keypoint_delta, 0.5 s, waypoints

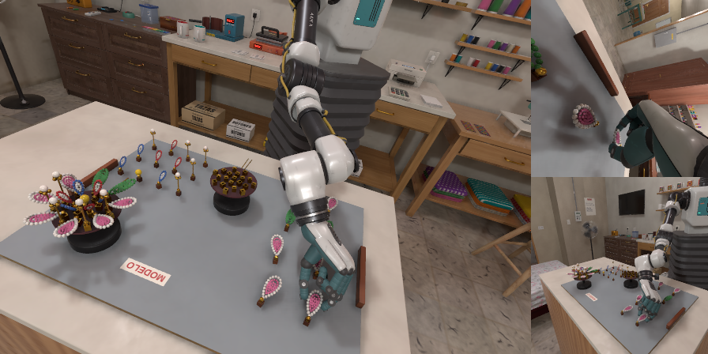R 164 440 247, -23 83 -51, 89 -4 -45, 13, tips 15 27 124, 15 66 125, 6 44 71, -10 41 63, -21 40 57. Base. Camera 475, 10 60 79, 99 -16 0

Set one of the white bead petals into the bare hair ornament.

R506495491503504508480506518t500503499i500497499m500500500r500500500l501500500 B500500500
